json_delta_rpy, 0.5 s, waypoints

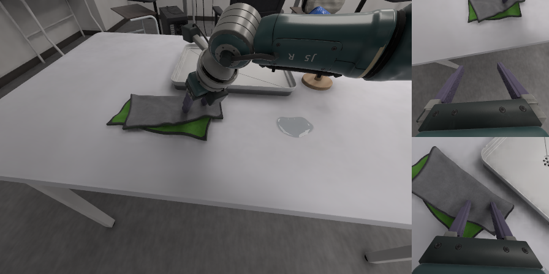R 448 -241 19, 53 -6 -84, -10 -99 0, 45. L 347 115 137, 35 -43 -83, -77 -64 1, 80. Camera 161 -48 298, 51 -40 -76, -62 -79 0

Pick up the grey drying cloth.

{"right": {"position": {"x": -71.4, "y": -58.2, "z": 0.0}, "rotation": {"roll": 0.3, "pitch": 3.9, "yaw": 4.9}}, "left": {"position": {"x": -0.3, "y": 0.3, "z": -0.7}, "rotation": {"roll": -0.1, "pitch": 0.1, "yaw": 0.0}}}
